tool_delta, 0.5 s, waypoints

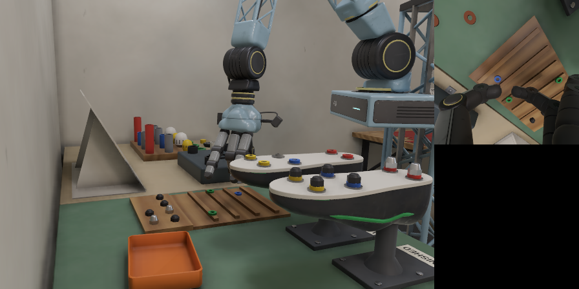R 60 242 924, -3 100 -8, -38 -9 -92, 17, tips 0 -21 158, 30 122 159, 0 19 160, -30 125 157. Camera 316, 0 18 98, 100 -1 0

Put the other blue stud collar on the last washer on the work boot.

R492480526499506436499t500500500i500504496m500500500r500500500
